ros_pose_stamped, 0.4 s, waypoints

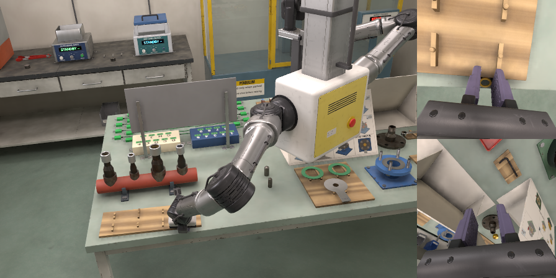R 299 -420 310, 0 0 -100, 52 -85 0, 34. L 168 525 21, 43 -27 -86, -59 -81 -4, 21. Base. Camera -836 1116 1045, 70 -51 -50, -61 -79 -6
right_pose: {position: {x: 0.2989, y: -0.4197, z: 0.3101}, orientation: {x: -0.962, y: -0.272, z: 0.000, w: 0.001}}
right_gripper: {position: 0.0337}
left_pose: {position: {x: 0.1682, y: 0.5245, z: 0.0214}, orientation: {x: 0.914, y: -0.305, z: 0.258, w: 0.064}}
left_gripper: {position: 0.0205}
base: {forward: 0.0000, left: 0.0000, turn_left: 0.000}

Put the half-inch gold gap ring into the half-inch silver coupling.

right_pose: {position: {x: 0.2991, y: -0.4199, z: 0.3103}, orientation: {x: -0.962, y: -0.272, z: -0.001, w: 0.001}}
left_pose: {position: {x: 0.1701, y: 0.5233, z: 0.0324}, orientation: {x: 0.914, y: -0.306, z: 0.258, w: 0.064}}
left_gripper: {position: 0.0165}
